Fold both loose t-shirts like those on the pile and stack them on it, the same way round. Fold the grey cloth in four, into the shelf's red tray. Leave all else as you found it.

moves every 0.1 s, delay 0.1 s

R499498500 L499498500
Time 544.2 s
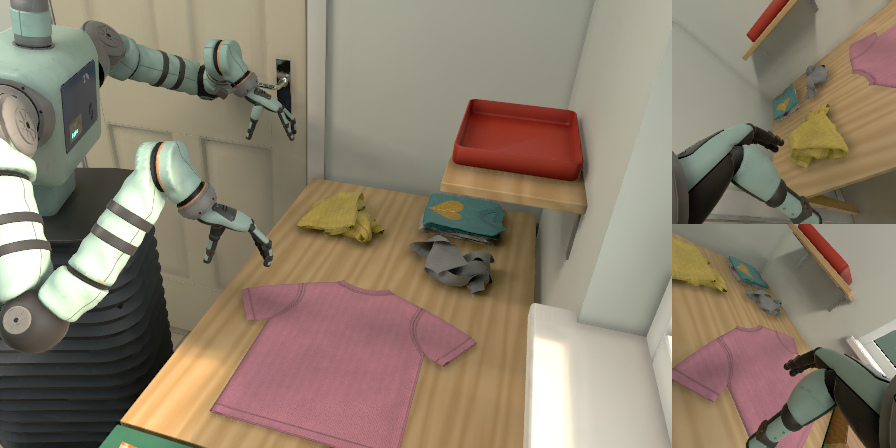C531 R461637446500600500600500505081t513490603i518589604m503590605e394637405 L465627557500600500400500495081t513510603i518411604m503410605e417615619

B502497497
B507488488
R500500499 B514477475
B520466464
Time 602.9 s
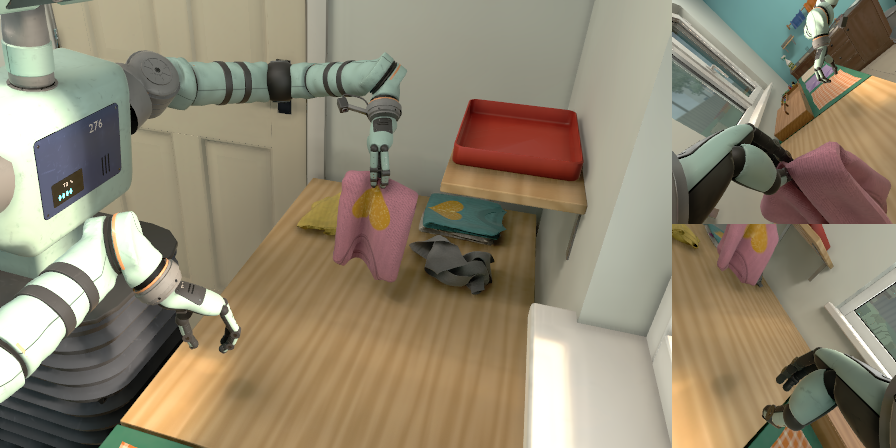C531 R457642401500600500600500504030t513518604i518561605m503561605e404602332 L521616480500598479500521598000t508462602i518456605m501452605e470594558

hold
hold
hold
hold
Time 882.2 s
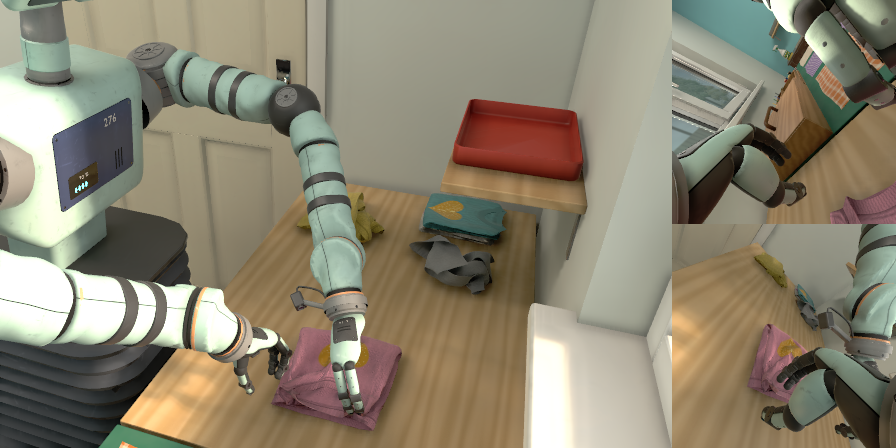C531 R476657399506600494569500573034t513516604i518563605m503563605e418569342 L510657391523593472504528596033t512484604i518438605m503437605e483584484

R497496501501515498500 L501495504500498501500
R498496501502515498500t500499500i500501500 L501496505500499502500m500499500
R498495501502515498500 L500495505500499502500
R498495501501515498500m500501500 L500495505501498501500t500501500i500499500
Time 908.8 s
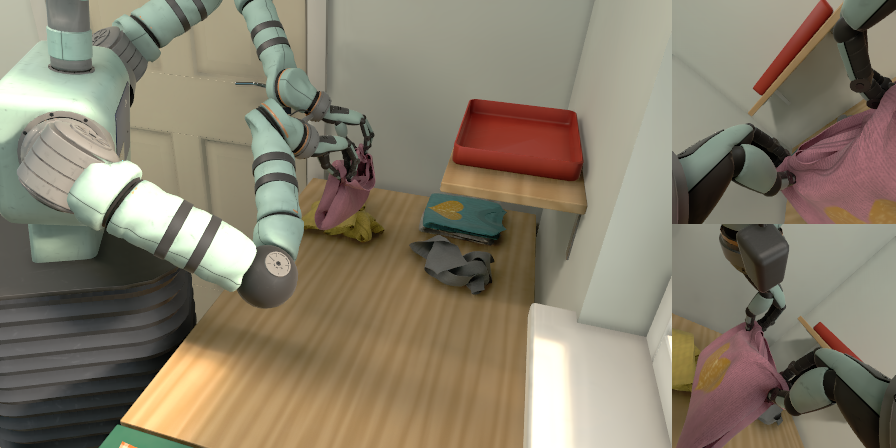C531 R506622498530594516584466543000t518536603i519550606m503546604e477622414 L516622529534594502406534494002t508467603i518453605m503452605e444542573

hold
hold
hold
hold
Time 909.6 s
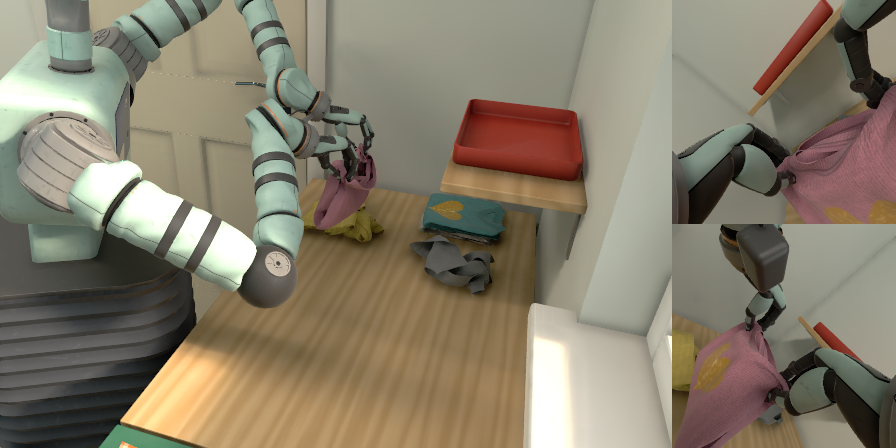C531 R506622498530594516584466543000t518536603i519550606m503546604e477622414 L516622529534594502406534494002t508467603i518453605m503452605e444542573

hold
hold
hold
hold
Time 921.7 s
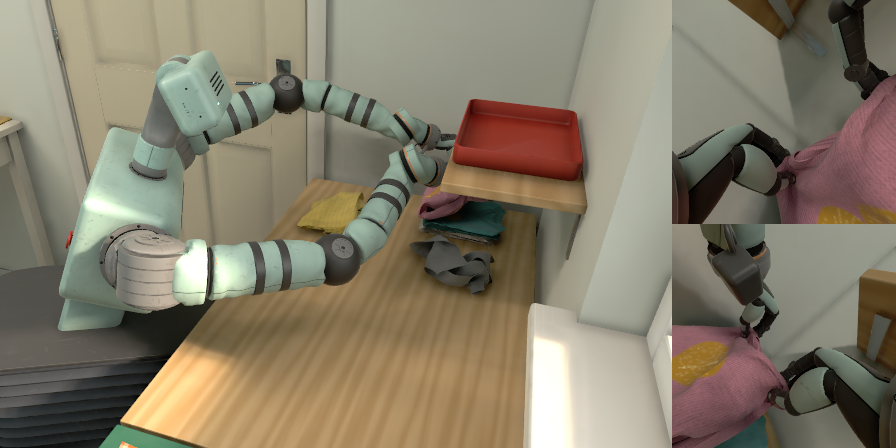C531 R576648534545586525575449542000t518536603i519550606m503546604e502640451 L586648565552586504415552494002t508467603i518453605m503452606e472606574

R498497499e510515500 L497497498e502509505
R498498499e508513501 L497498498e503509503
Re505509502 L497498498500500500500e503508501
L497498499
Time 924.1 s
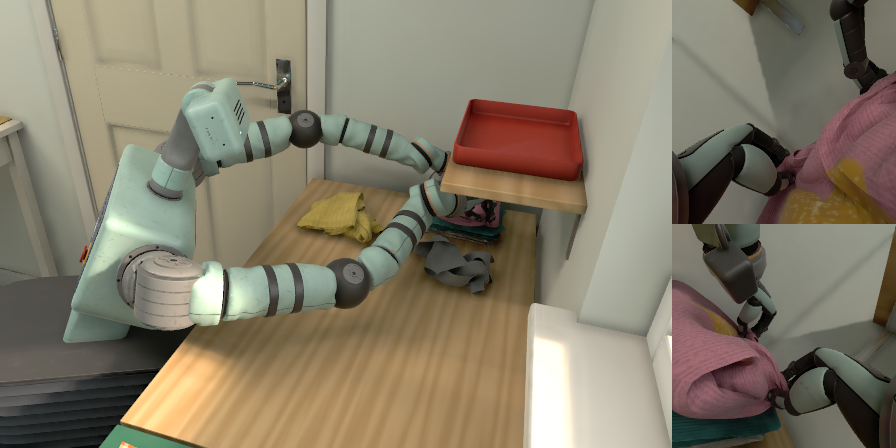C531 R589663531548584526574446540000t518536603i519550606m503546604e506652451 L599663562554584503416554495002t508467603i518453605m503452606e482625566

R498498499
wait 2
R499497499m501495498 L496498498
R499496499t497510496i498489496m501498499 L497497498t506488496i499508497m500505498
R499495498t495496500i498499499m500504501 L497496499t505501500i500499499m500498499
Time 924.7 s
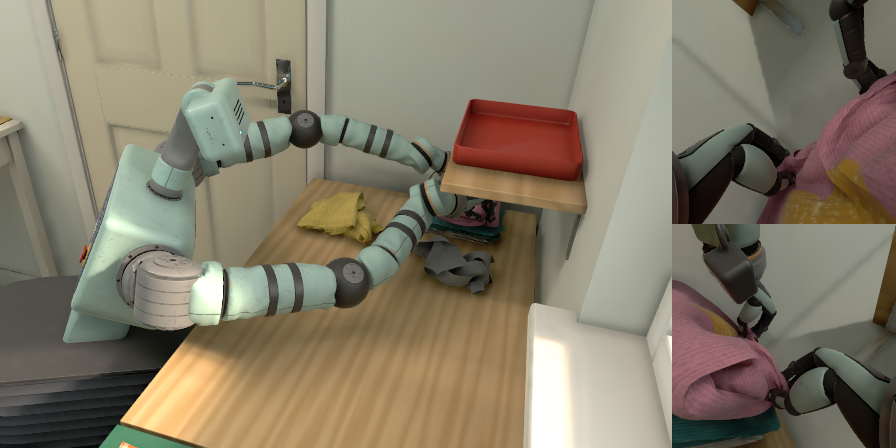C531 R589663531548584526574446540000t518536603i519550606m503546604e506652451 L599663562554584503416554495002t508467603i518453605m503452606e483625566

R499495498t495493501i499500499 L497496498t504505501i500497500
R500496498501500499500t495487501i499506499m500510500 L498497497t504511501i500491500m500492500
R502498497t496492501i500502500m500503500 L499498497t503507501i500496500m500496500
R503498497t497489500i500507500m500507500 L500499497500500499500t502511500i499491500m500493500
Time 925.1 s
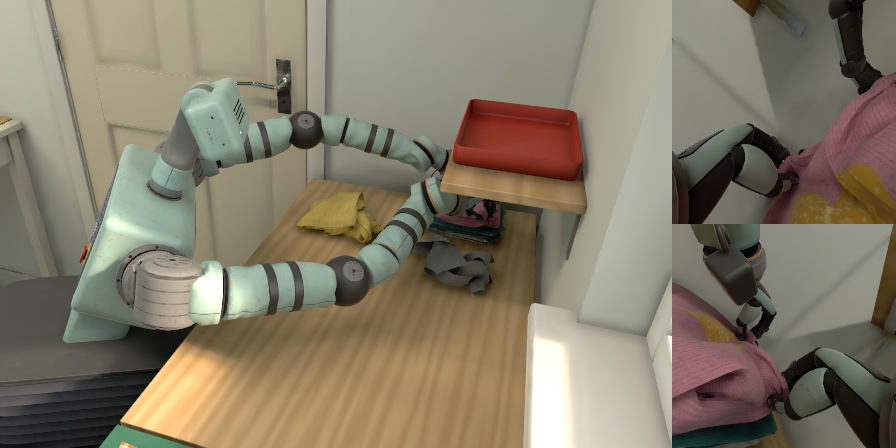C531 R590662531548583527573445540009t514529604i518551605m503551605e506651451 L600662562554584503416554495010t512472604i518449605m503449605e483625565

R502497497501500499500t499497500i500502500m500502500 L500498497500500498500t501504500i500498500m500498500
R503498496501500497500t500494500i500507500m500507500 L501499497500500497500t500509500i500494500m500493500
R505499495501500497500t501499500i500502500m500502500 L502500496500500496500t500505500i500498500m500497500
R505500495502500497500t501495500i500506500m500506500 L503499496500500496500t500508500i500496500m500495500
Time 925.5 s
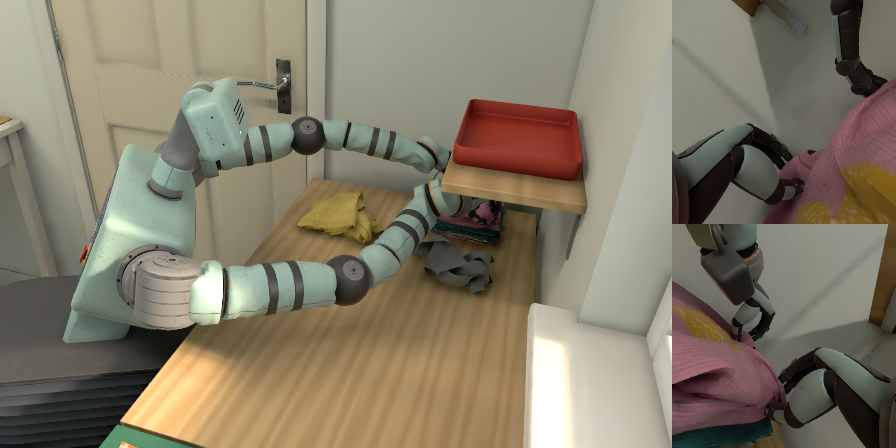C531 R592662530550582528572443539023t512521604i518556605m503556605e506651451 L602662561556583503418556495025t513480604i518442605m503443605e485629562

R504499496502500496500 L503500496500500497500t500506500i500497500m500497500
R502499497 L500500497500499498500
Le501515497
hold
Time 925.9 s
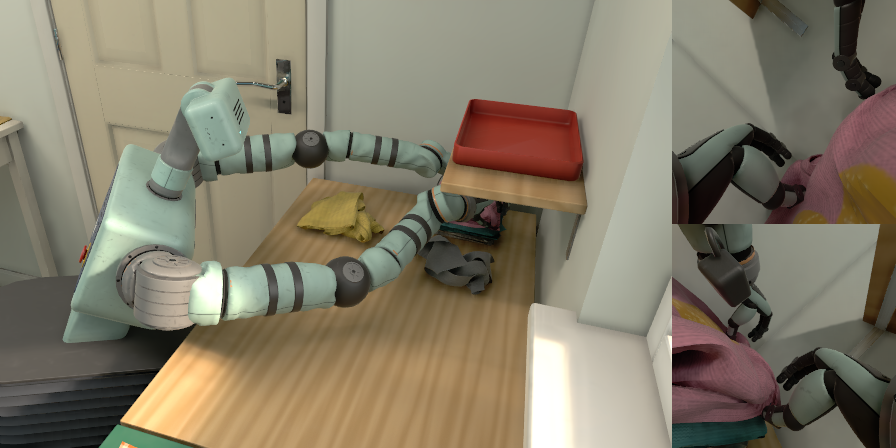C531 R595662529553579529570439538032t513517604i518562605m503562605e506651451 L605662560560580503420560494036t512486604i518438605m503438605e486634557

Lt502501500e500513502
Lt501500500
Le500513499
Lt502500501
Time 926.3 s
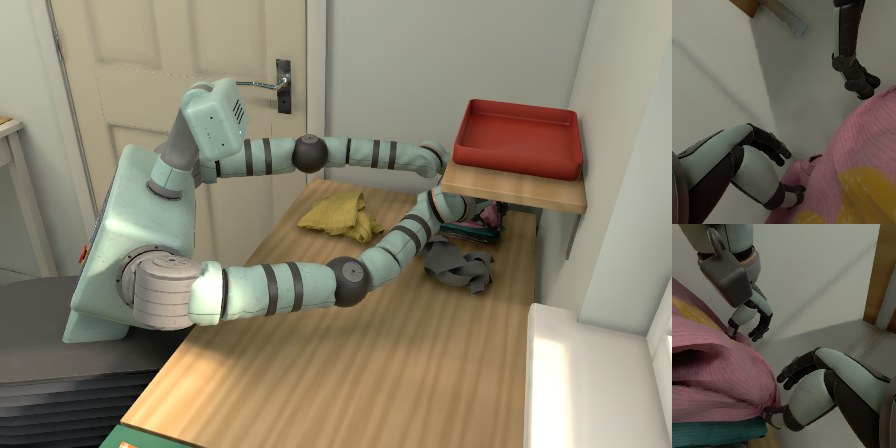C531 R595662529553579529570439538033t513517604i518562605m503562605e506651451 L605662560560580503420560494035t512486604i518438605m503438605e486638559

Le500513496
Lt501500501
Le501511493
L496499499501500499500t501500500
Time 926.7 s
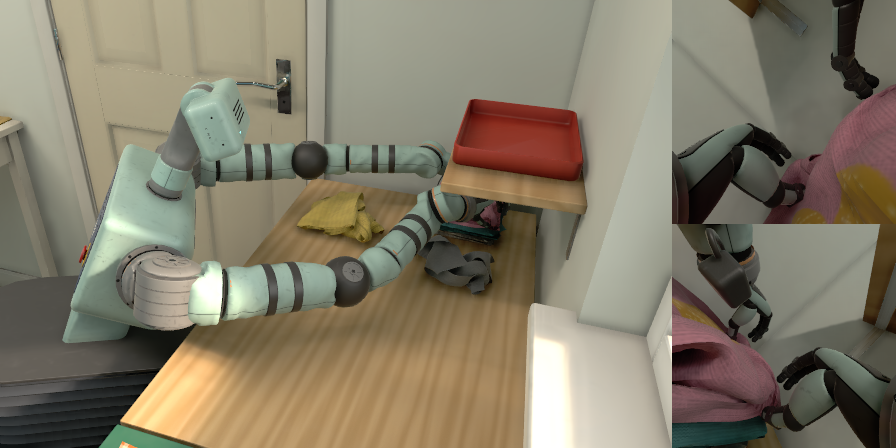C531 R595662529553579529570439538033t513517604i518562605m503562605e506651451 L605662560560580503420560494034t513484604i518438605m503438605e486642559

Le501509492
Le501509490
Le501507490
Le501504490
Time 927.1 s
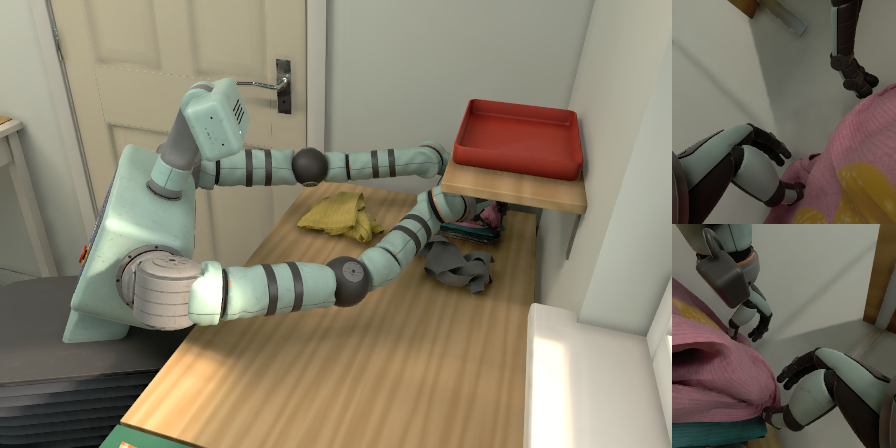C531 R595662529553579529570439538033t513517604i518562605m503562605e506651451 L605662560560580503420560495033t513484604i518438605m503438605e486646556

Le501503490
L496498499
R500499498 L497499497500500499500e502495491
R503499497501500498500 L500499496500500497500e503485489
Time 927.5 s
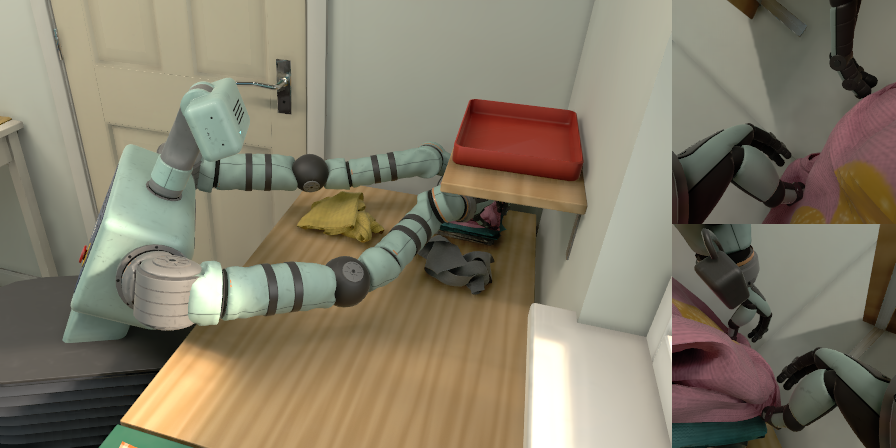C531 R595662529553579529570439538033t513517604i518562605m503562605e506651451 L605662560560580503420560495033t513483604i518438605m503438605e487648554

R503494496502500497500 L500494497501500497500t500501501e503478493
R500485497 L498484500501499498500e502481497
R498477499 L496476502e500488501
R496474499 L493472500e499494503
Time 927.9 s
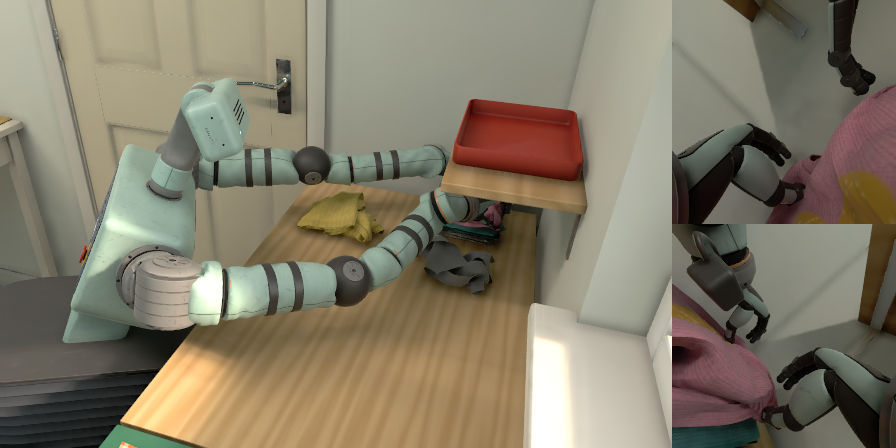C531 R596659528555578531568437537033t513516604i518562605m503562605e507650451 L607660560562578504422562495034t513485605i518438605m503438605e488641551

R490476500499500501500 L488474501500500501500e498511510
R481481501498500503500 L479480504500500503500t500499499e495530519
R475487501498500505500 L473486506499500505500
R472487501497500506500 L471486507499500506500
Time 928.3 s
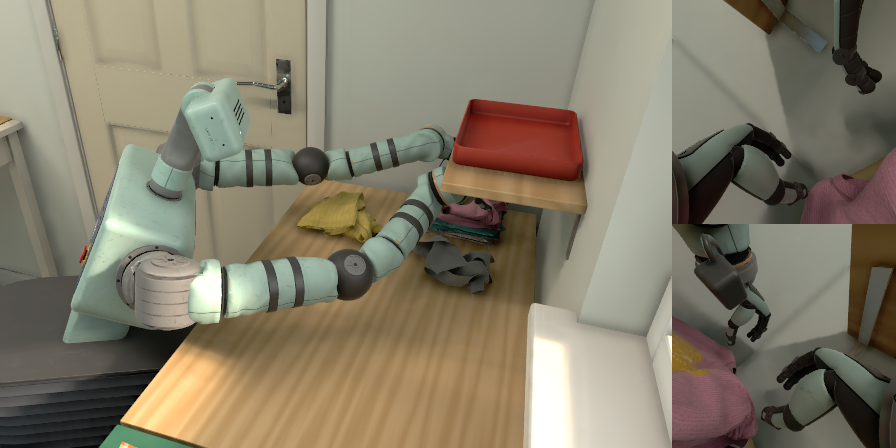C531 R592650528554579530570439538033t513516604i518562605m503562605e507647450 L603650561560580504420560495034t513484605i518438605m503438605e486646556

R470485501497500506500e502496497 L471486507500501507500
R470484502497500506500 L472484507500501507500
R474486502497500505500 L475486506499500506500
R485492501498500503500 L486492503
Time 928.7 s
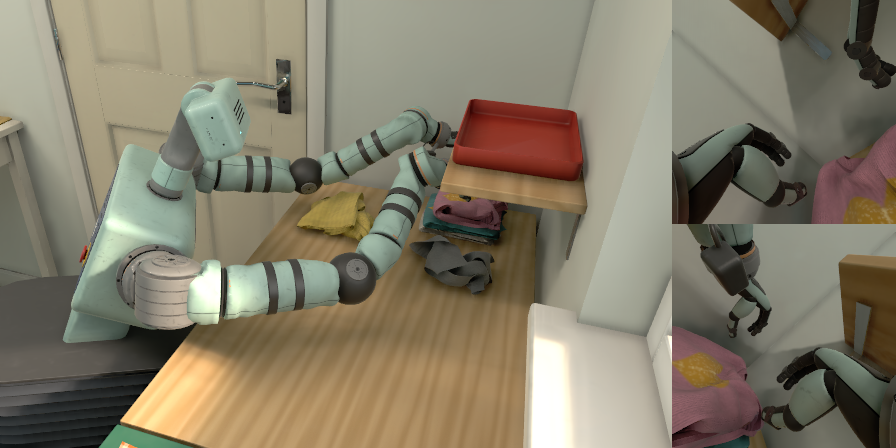C531 R580644529546585526575447540033t513516604i518562605m503562605e508646447 L591644564552585503415552495033t513484604i518438605m503438605e483654563

L496497500
hold
hold
hold
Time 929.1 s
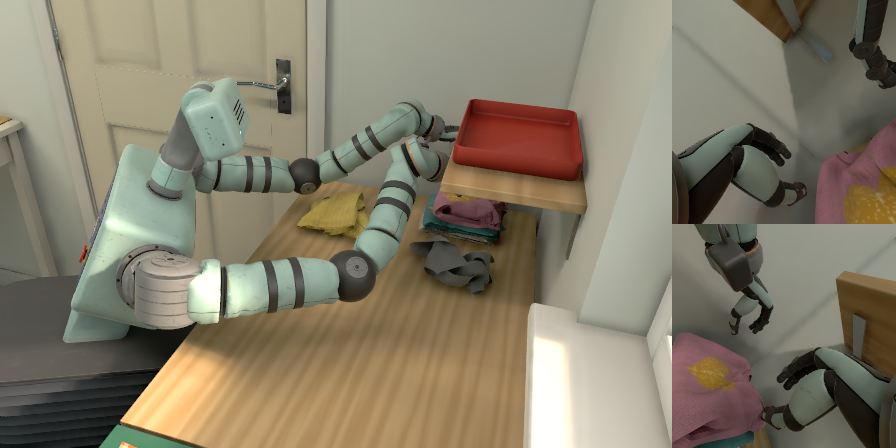C531 R577643529544586524576450541033t513516604i518562605m503562605e508645447 L588643565550587503414550494033t513484604i518438605m503438605e483655564

hold
L499497499
hold
hold
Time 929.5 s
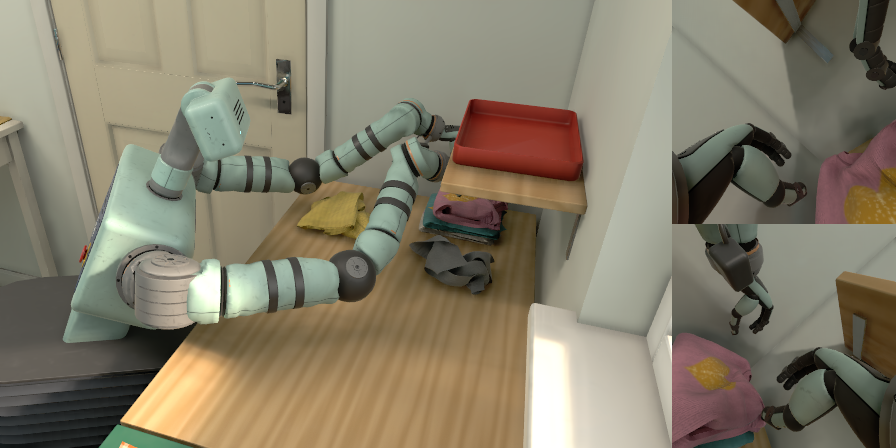C531 R576643529544586524576450541033t513516604i518562605m503562605e508645447 L588643565550587503414550494033t513484604i518438605m503438605e483655564

hold
R499500499 L499500500
R499501499e496495501 L499501500e497492498
Re492489501 Le494485497
Re490485501 Le492480496
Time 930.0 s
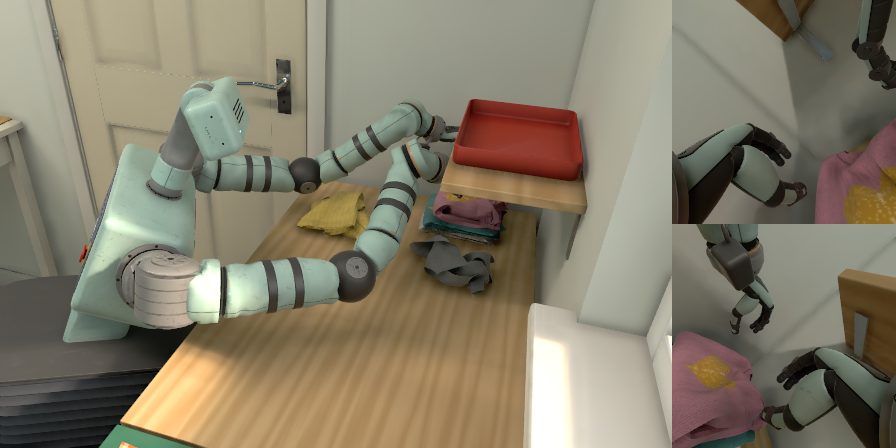C531 R577644529544586524576450541033t513516604i518562605m503562605e508645447 L588643565550587502414550494033t513484604i518438605m503438605e483654563

Re489486502 L497500498e492480495
R499500499e489486503 L498500498e493479495
R499499499e491488503 L498500499e495481496
R499498499e494491503 L498498500e497486497
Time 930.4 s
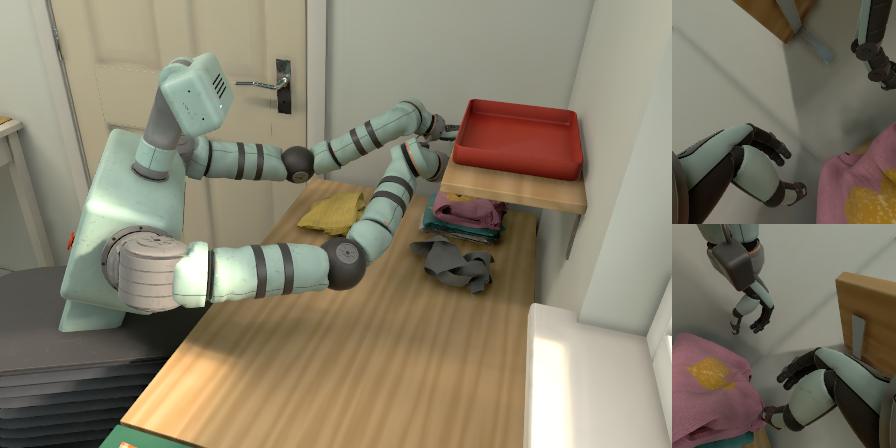C531 R576643529544586524576449541033t513516604i518562605m503562605e503638447 L588642565550587503414550494033t513484604i518438605m503438605e478646562

hold
R499499499 L499499499
hold
hold
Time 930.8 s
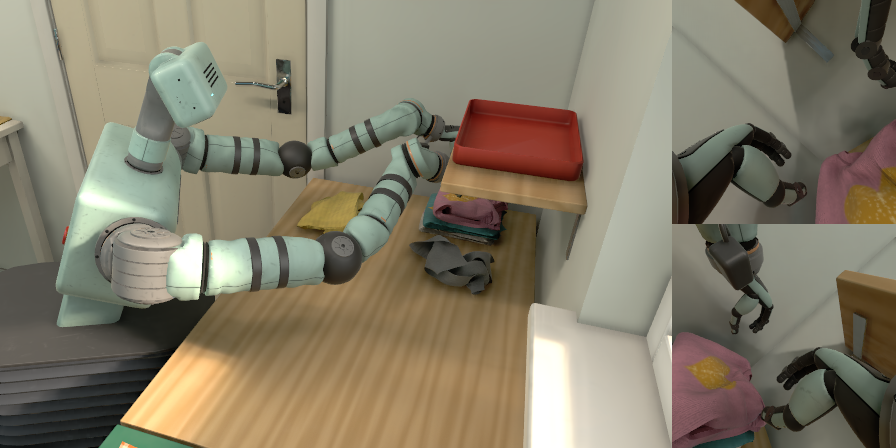C531 R577643529544586524576450541033t513516604i518562605m503562605e502636447 L588643565550587503413550494033t513484604i518438605m503438605e477643562

hold
R501502507 L496506500501500500500
R505508515 L495517502
R507510518 L496522504
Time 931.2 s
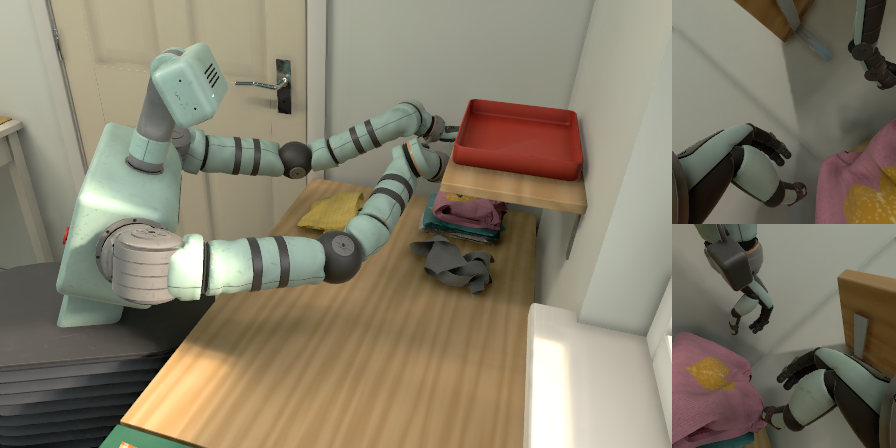C531 R577644531544586524576450541033t513516604i518562605m503562605e501635449 L588644565550587503413550494033t513484604i518438605m503438605e477644562

R506511517500500500500 L496521504
R502513509 L496517502
R498516501 L497513500
R497519497 L497511498
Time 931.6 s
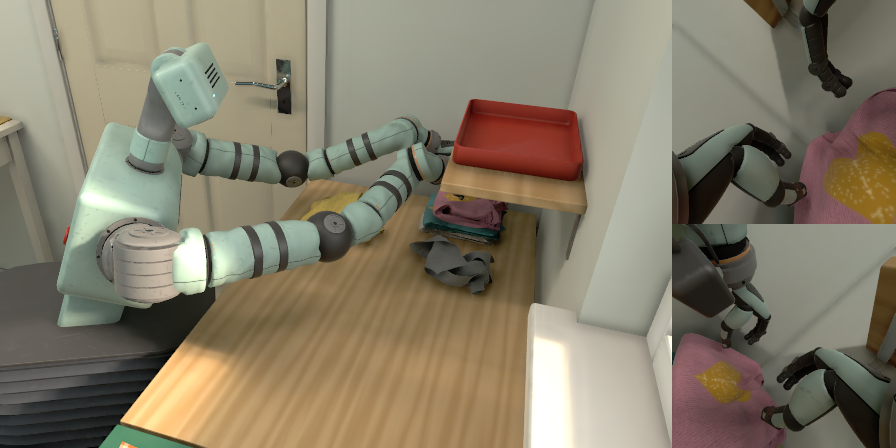C531 R580650538544587524576450541033t513516604i518562605m503562605e497633459 L587654568550587503413550494033t513484604i518438605m503438605e475651563

R496519498500500500500 L497511498
R496519499 L498511499
R497517499 L498510499
R497510498 L497506499
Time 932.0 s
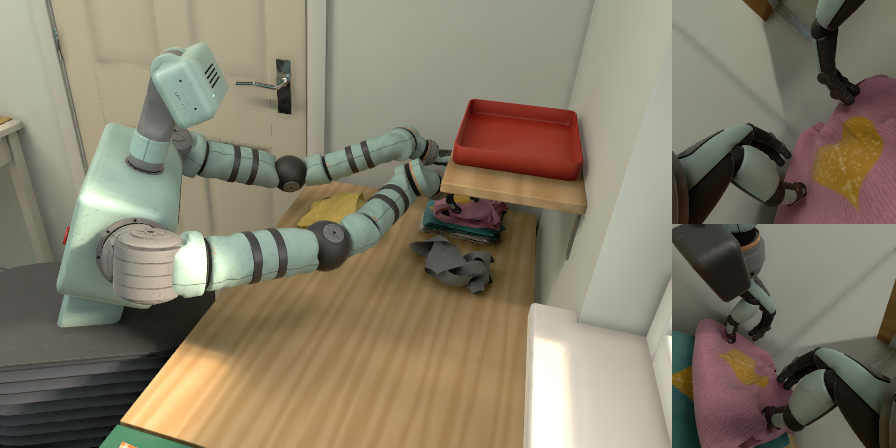C531 R580659538544587524576450541033t513516604i518562605m503562605e497638459 L586660567550587503413550495033t513484604i518438605m503438605e473654563

hold
Lt500501500
R498499498t500498500
Lt499502500
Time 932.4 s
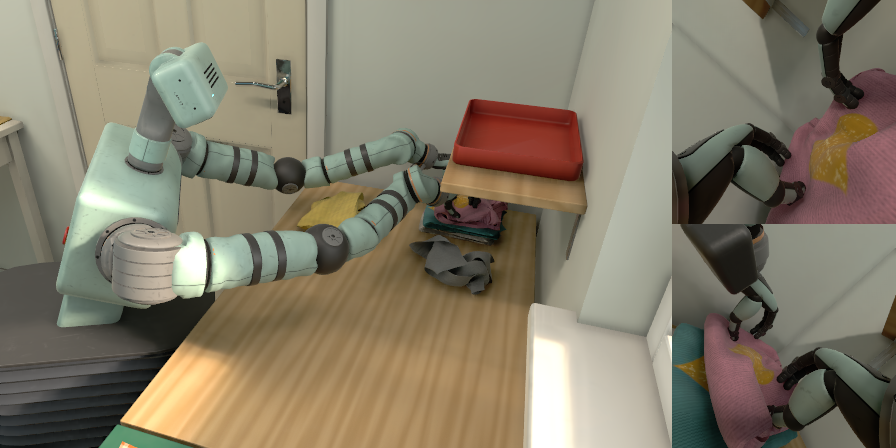C531 R580662538544587524576450541032t513518604i518562605m503562605e497639459 L586662567550587503413550495032t513483604i518438605m503438605e473655563

Lt499503501
Rt500497500
Rt500497501
hold
R496499499t500497501 L497498500
R492499500t500496500 L494498501
R488499501 L492499501t499503500
R486499502 L491499501
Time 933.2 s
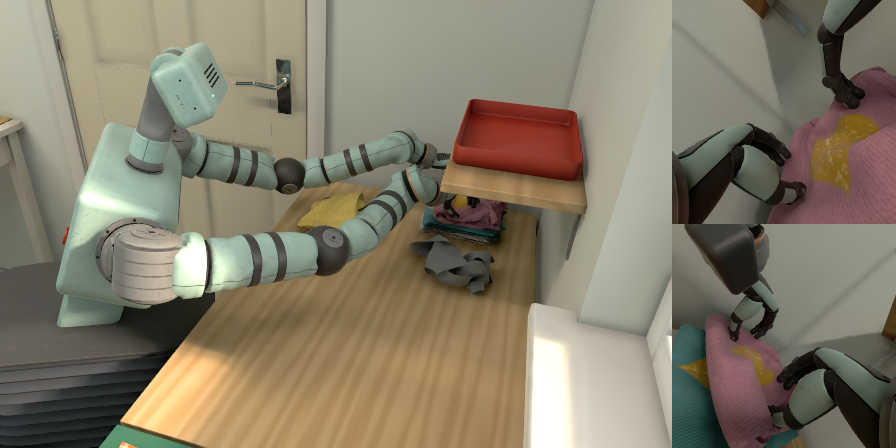C531 R579662538544587524576450541032t512517605i518562605m503562605e497640458 L585662568550587503413550495033t513483605i518438605m503438605e472656564

R486499503 L490498502
R486499503t500496501 L490498502
R486499502 L490499502t500503500
R486499502t501496501 L491498502t500503500
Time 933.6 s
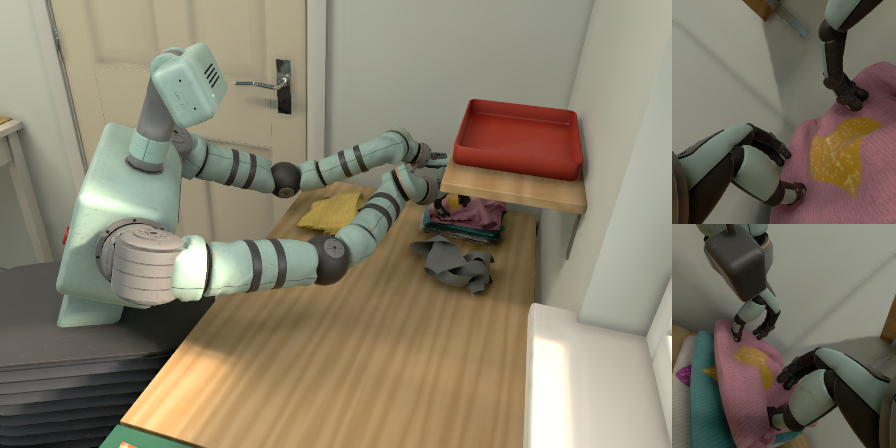C531 R573662540544587524576450541033t512516604i518562605m503562605e497644456 L582662569550587503413550495033t513484605i518438605m503438605e470660566

R487496501e501500498 L492495501
R489487499499500501500 L494486500500501501500
R492479497499500502500 L496479499500501502500
R492477496499500502500 L496477499500500502500t499500500
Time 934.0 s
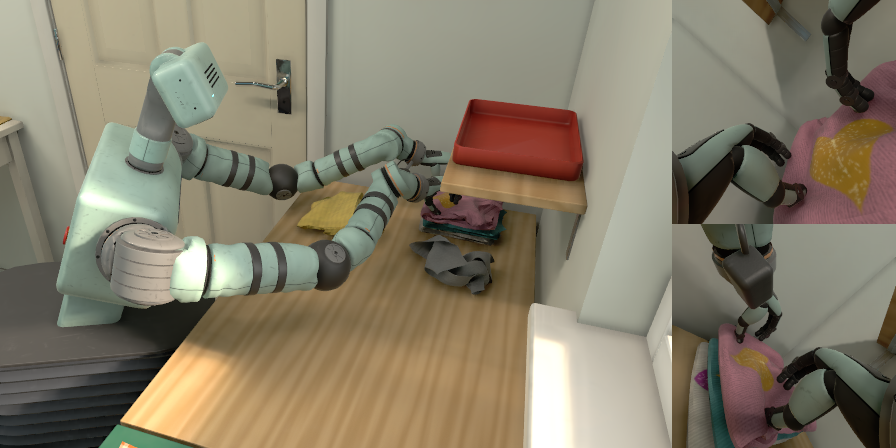C531 R568660541543587523576451542035t512515605i518562605m503562605e498644454 L579660570549587503413549495035t513485605i518438605m503438605e469661567

R491475494499500502500t500502499 L497475498500500503500t500498500
R489471491499500503500 L498471497500500503500
R488468488499500503500 L498468496500500503500
R487468488498500503500t500501500 L498467495500500503500
